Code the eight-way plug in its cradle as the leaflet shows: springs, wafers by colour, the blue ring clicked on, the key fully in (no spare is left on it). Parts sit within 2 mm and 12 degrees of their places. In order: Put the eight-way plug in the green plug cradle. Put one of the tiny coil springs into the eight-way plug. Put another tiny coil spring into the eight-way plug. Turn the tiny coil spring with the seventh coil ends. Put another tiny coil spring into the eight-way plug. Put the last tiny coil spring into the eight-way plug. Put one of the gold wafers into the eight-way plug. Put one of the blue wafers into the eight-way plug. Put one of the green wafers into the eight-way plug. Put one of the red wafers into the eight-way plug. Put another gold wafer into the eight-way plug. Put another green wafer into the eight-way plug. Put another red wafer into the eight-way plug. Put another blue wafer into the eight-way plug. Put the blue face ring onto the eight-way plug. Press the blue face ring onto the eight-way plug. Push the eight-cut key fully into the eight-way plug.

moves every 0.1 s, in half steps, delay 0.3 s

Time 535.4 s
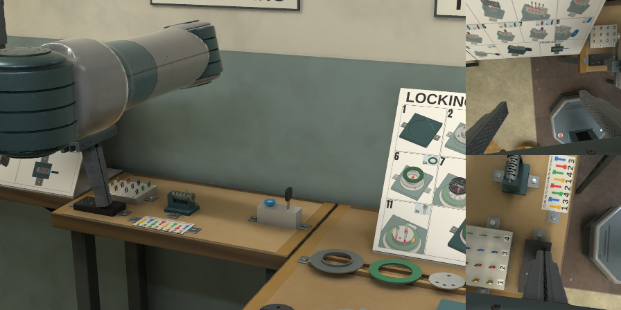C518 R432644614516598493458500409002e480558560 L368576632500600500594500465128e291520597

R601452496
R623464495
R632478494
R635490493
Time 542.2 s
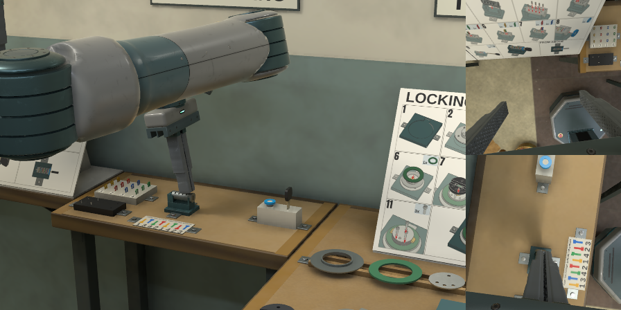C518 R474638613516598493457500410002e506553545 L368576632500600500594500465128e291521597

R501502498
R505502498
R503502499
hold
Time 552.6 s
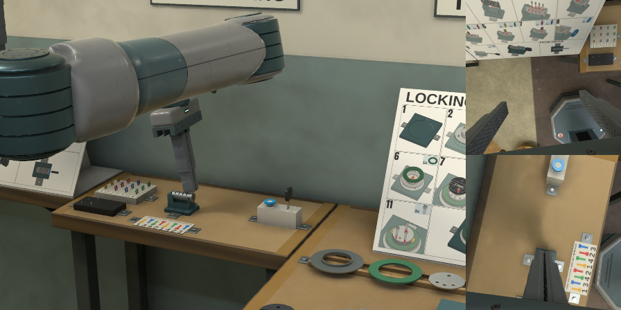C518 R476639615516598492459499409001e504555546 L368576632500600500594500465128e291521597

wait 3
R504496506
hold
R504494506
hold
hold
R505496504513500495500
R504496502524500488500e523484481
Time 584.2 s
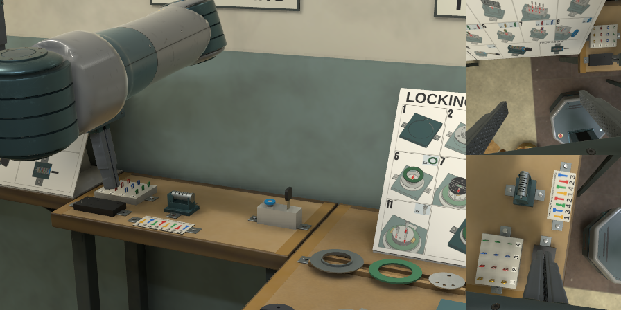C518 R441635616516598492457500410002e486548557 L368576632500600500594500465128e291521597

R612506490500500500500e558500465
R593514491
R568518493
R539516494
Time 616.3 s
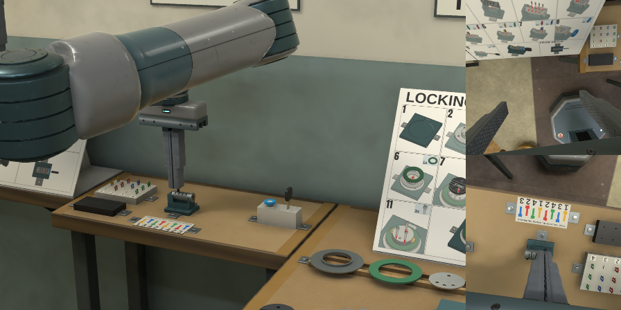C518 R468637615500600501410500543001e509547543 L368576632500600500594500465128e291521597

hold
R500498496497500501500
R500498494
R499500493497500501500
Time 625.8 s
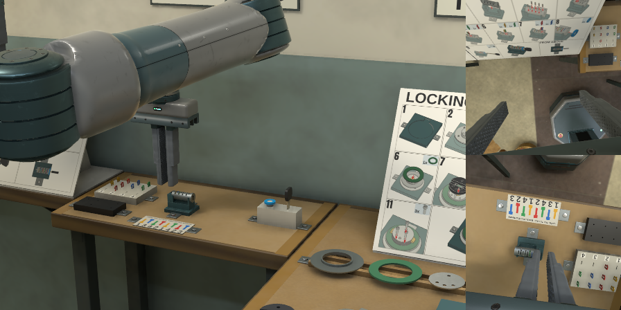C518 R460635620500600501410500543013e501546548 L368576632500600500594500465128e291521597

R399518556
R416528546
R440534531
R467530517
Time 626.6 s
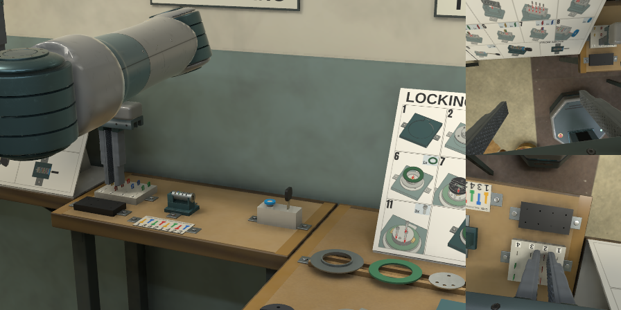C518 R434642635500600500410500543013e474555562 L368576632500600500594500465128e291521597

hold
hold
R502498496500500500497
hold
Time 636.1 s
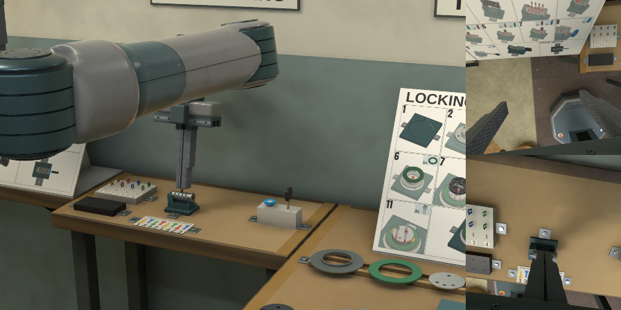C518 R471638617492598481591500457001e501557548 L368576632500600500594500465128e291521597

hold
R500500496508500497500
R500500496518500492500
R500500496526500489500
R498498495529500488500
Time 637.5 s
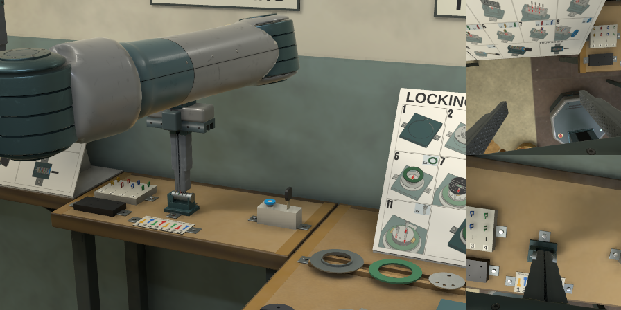C518 R471638616499600498590500457001e509554542 L368576632500600500594500465128e291521597

hold
hold
R499498497
R498500499500498500512
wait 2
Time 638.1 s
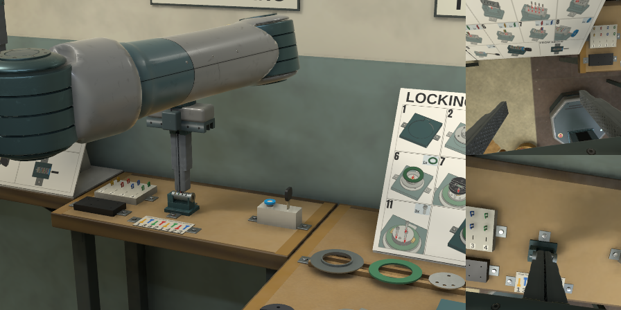C518 R471638616499600498590500457001e509554542 L368576632500600500594500465128e291521597

hold
hold
R501492498
R498486499
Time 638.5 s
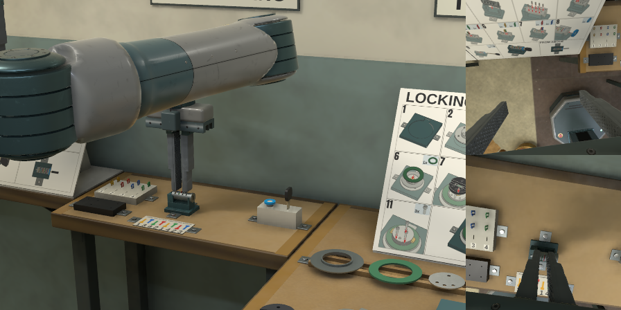C518 R471639617500600498591500458013e509554543 L368576632500600500594500465128e291521597

R482480512504500500500
R461480525507500499500
R436484545513500495500
R418488557516502492500
R406492565519500491500e423490550
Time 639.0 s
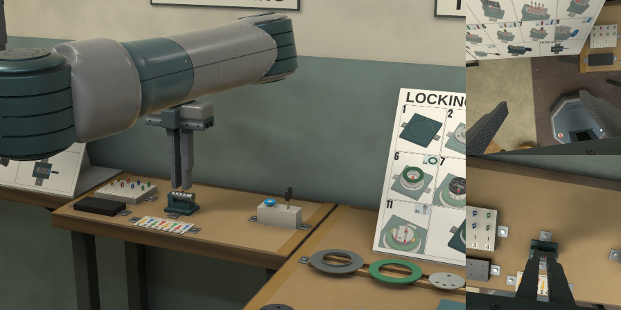C518 R470637618500600499591500458013e508553544 L368576632500600500594500465128e291521597

R403496566522500489500
R403502568522500489500
R403506568521500491500
R405512567516500493500
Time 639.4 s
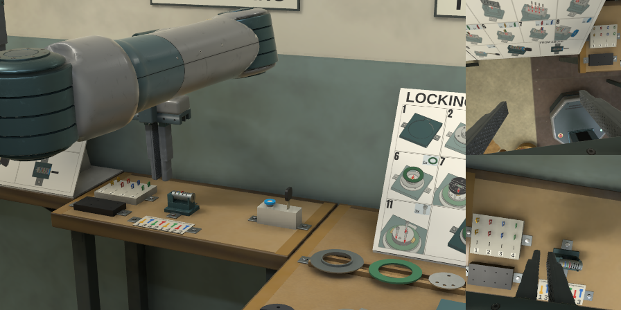C518 R456635628504600508590500457013e496552552 L368576632500600500594500465128e291521597

R409518564
R425526551504500500500
R446530536
R471528518
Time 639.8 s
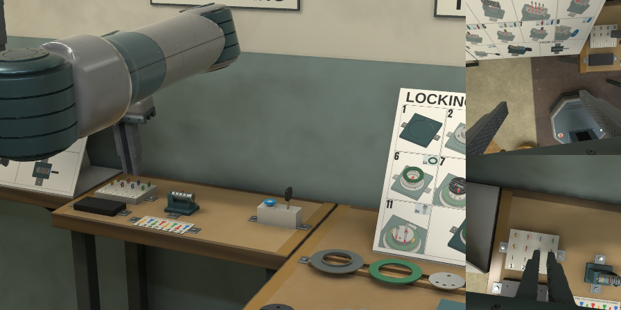C518 R440637639509598518590499457013e480553560 L368576632500600500594500465128e291521597

R489522506
R498514499
R501510498
hold
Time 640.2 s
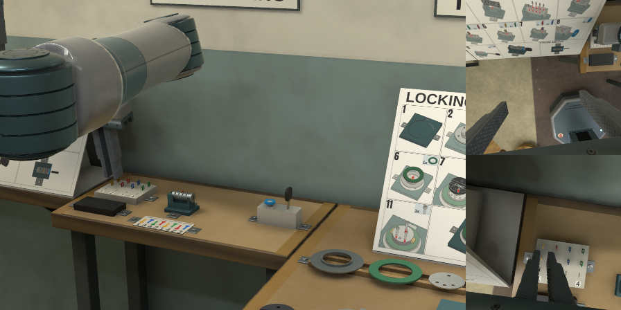C518 R432641646509598518590500457013e471557563 L368576632500600500594500465128e291521597

hold
hold
R502498496500500500497
hold
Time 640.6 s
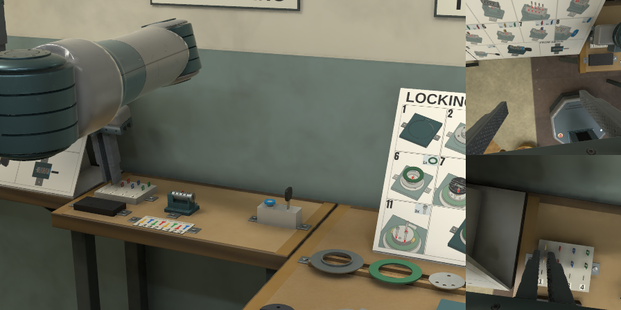C518 R431644646509598519590500457013e471559563 L368576632500600500594500465128e291521597

R502498496500500500497
hold
R501498498500500500497
hold
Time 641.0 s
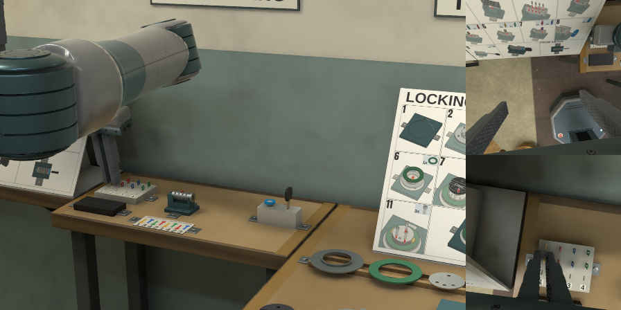C518 R431644646509598519590500457004e471559563 L368576632500600500594500465128e291521597

hold
hold
R499488497
R502478496
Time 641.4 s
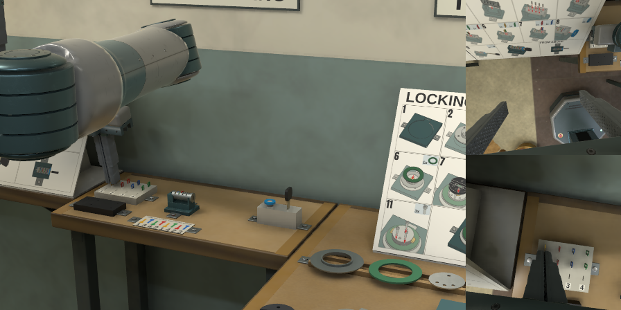C518 R432644646509598518590499457001e470559563 L368576632500600500594500465128e291521597

R511462489
R526452478
R555450460
R580456442
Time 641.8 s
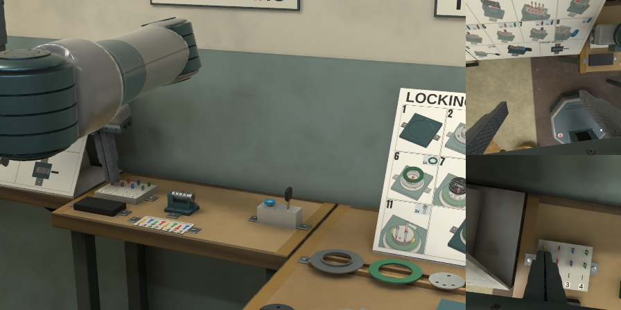C518 R432641646509598519590500457001e471557563 L368576632500600500594500465128e291521597

R598466430
R603474423
R606484422
R606490422
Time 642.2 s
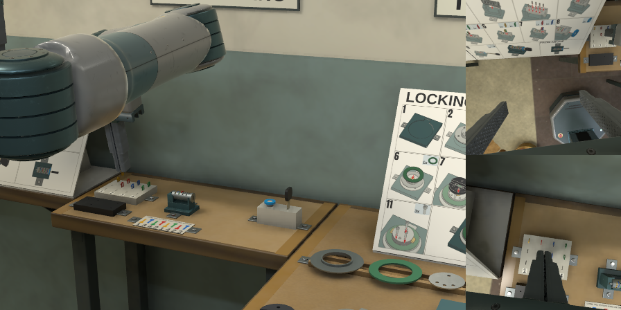C518 R443634638509598519590500457001e486551557 L368576632500600500594500465128e291521597

R606500422
R600506425
R585514436
R564518451
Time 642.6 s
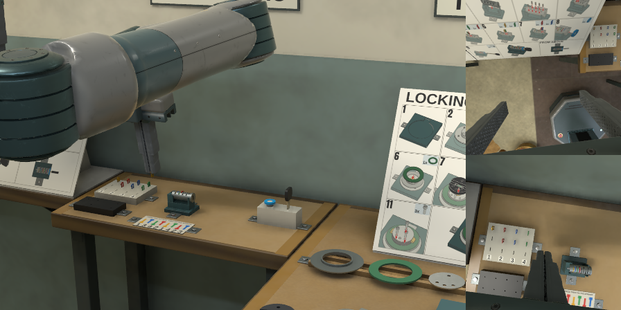C518 R460632625509598519590500457001e505548546 L368576632500600500594500465128e291521597

R538516470
hold
hold
hold
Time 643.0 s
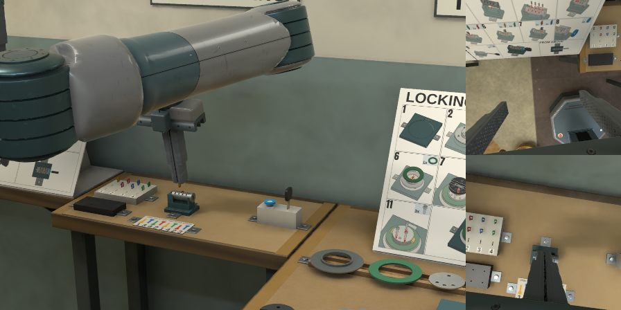C518 R472635616509598519590500457001e515549537 L368576632500600500594500465128e291521597

hold
hold
R499502497
R500506496
R499508497
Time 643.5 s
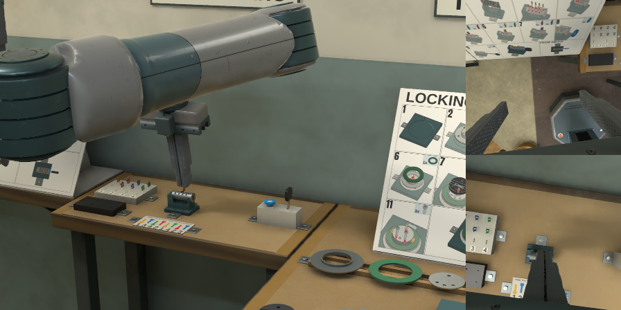C518 R472636616509598519590500457001e516550536 L368576632500600500594500465128e291521597

hold
R498502499e492500508
R496502500e493496506
Re493498506
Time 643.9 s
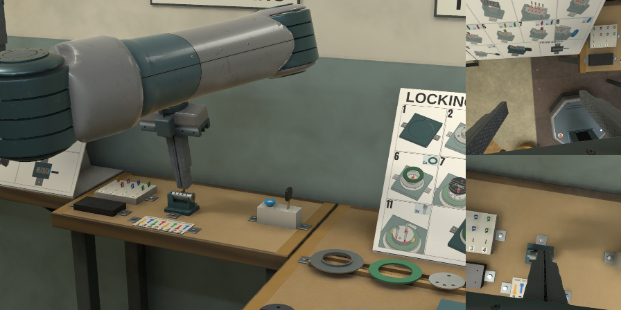C518 R472636616509598519590500457001e516550536 L368576632500600500594500465128e291521597

R496500500
R496498498
R499498497
hold
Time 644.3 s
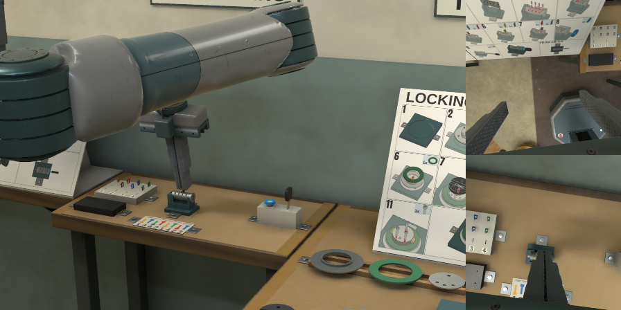C518 R472637616509598518590500457001e515549537 L368576632500600500594500465128e291521597

hold
R500498500502500501500
R501498503504500500500
R501500503
R502504501
hold
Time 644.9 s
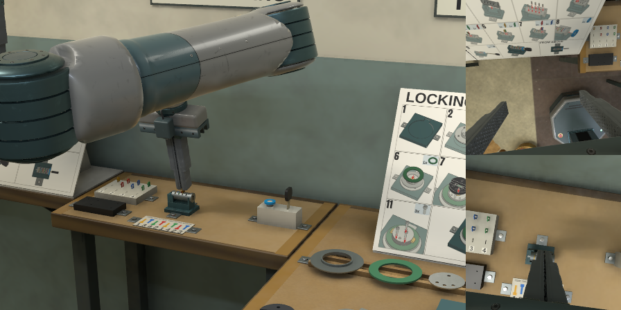C518 R472637616509598519590500457001e515549537 L368576632500600500594500465128e291521597

R500506500
hold
hold
R500502500508500497500
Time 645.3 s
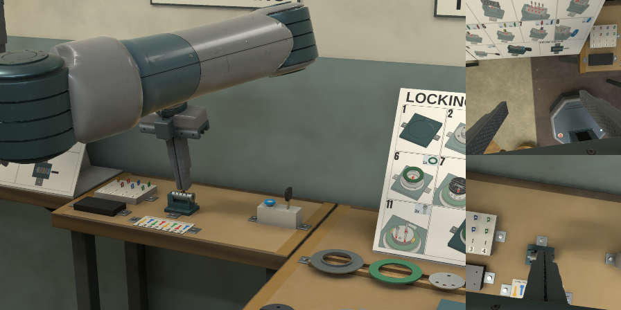C518 R472637616510598520590500457001e515550537 L368576632500600500594500465128e291521597

R499498497516500493500
R499492497524500490500
R499490497526500489500
R499492497521500491500
R499498497516500493500
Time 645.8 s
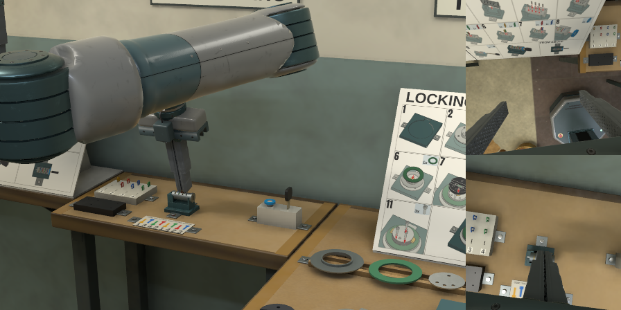C518 R472638616512596525590500457001e517550535 L368576632500600500594500465128e291521597

hold
R499504497
hold
hold
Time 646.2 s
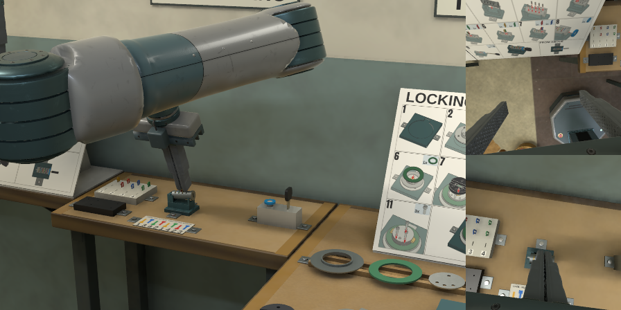C518 R472637616517592536590500457001e518550534 L368576632500600500594500465128e291521597

hold
hold
R500500500492500503500
R500502500484500508500
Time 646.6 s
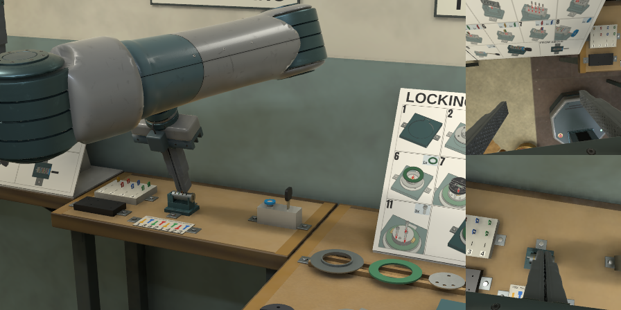C518 R472638616517592536590500457001e518550534 L368576632500600500594500465128e291521597

R500502500476500512500
R499500502473500513500
R500500500478500511500
hold
hold
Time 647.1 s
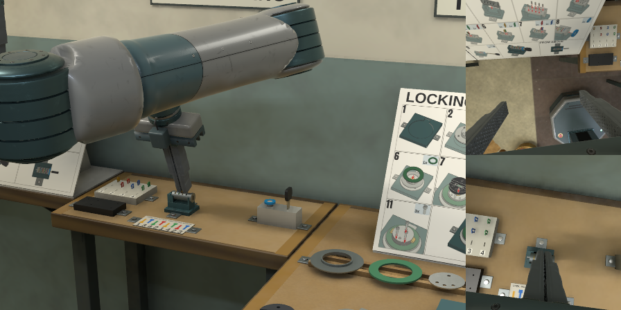C518 R472638616513595527590500457001e516550536 L368576632500600500594500465128e291521597

hold
hold
R499498497504500500500
R499500497505500498512
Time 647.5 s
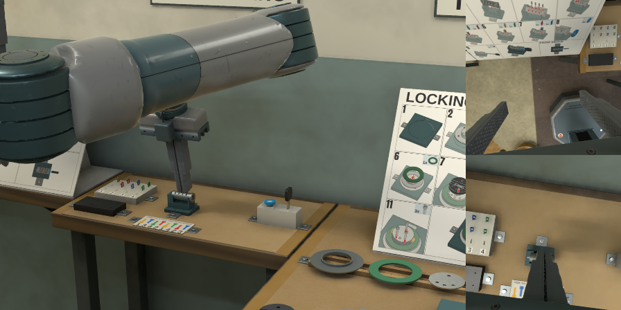C518 R472638616510598520590500457001e515550537 L368576632500600500594500465128e291521597

R499500497505500498500
hold
hold
hold
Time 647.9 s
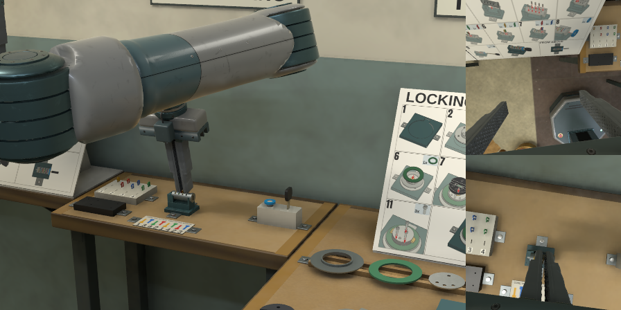C518 R472638616510597522590500457013e516550536 L368576632500600500594500465128e291521597

R501492498
R497486501
R481480514495500502500
R460478533487500505500
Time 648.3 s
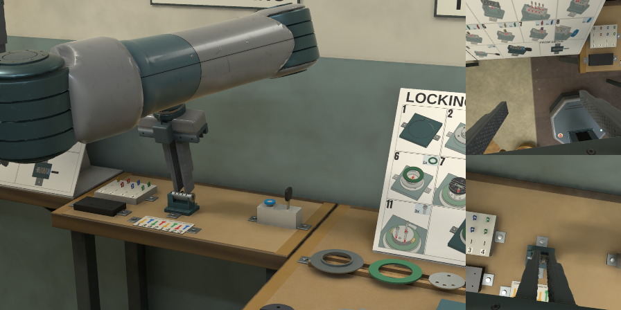C518 R472638616511597522590500457013e516550536 L368576632500600500594500465128e291521597

R436484556476500510500
R418494572471500514500
R407506579470500516500
R408518577475500513500
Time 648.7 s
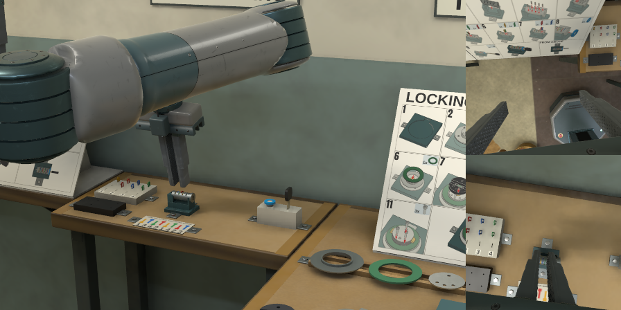C518 R467635621508598516590499457013e509549542 L368576632500600500594500465128e291521597

R425528562
R446536543494500504500
R471532523
R490526509
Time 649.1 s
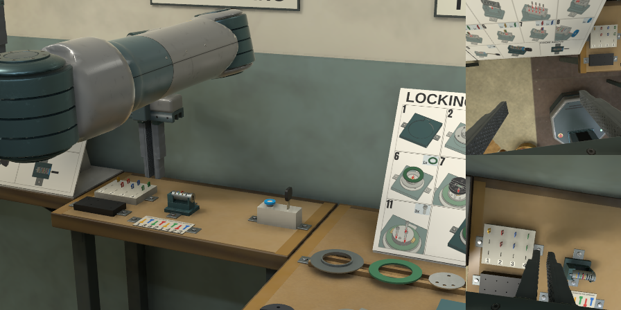C518 R453638634500600500590500457013e487556557 L368576632500600500594500465128e291521597

R499516502
R503512499
hold
hold
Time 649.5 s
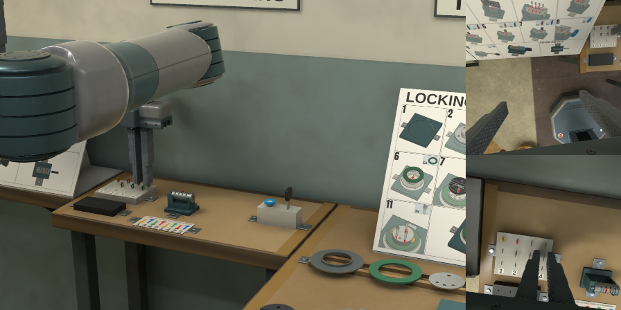C518 R449643638500600500590500457013e481559559 L368576632500600500594500465128e291521597

hold
R502498496500500500497
hold
R502498496500500500497
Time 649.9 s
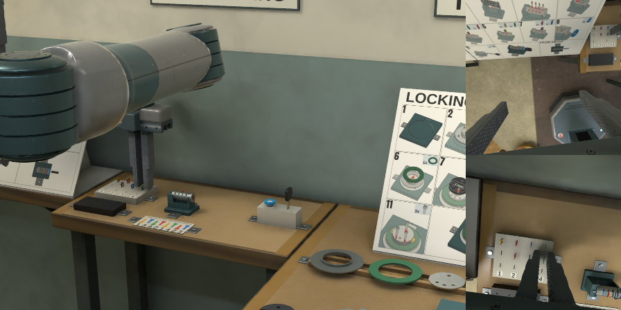C518 R449644638500600500590500457013e481560559 L368576632500600500594500465128e291521597

hold
R500498496500500500497
hold
hold
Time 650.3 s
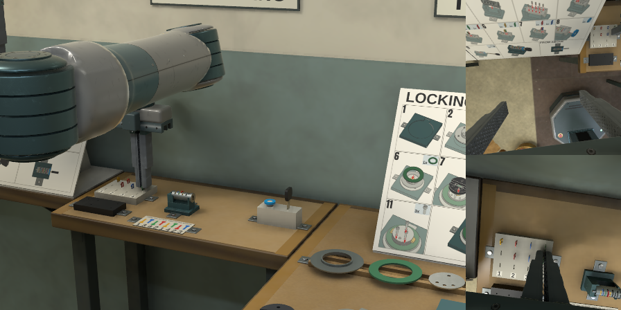C518 R449644638500600500590500457003e481560559 L368576632500600500594500465128e291521597

hold
R499488497
R499480497502502501500
R502470496502512501500
R505468493502526501500
R514468486500556500500
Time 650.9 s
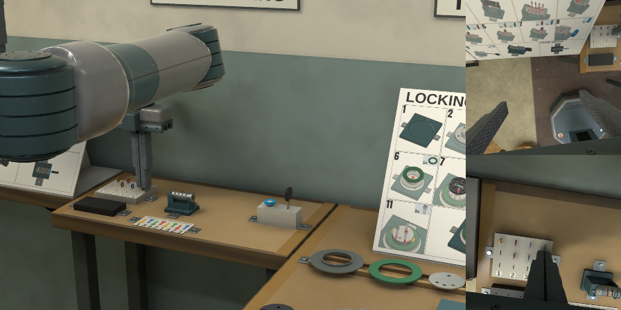C518 R449644638500600500590499457001e481559559 L368576632500600500594500465128e291521597

R521468481500584500500
R529468473499608502500e534474486
R533472466499624502500e541472480
R538476461500632500500
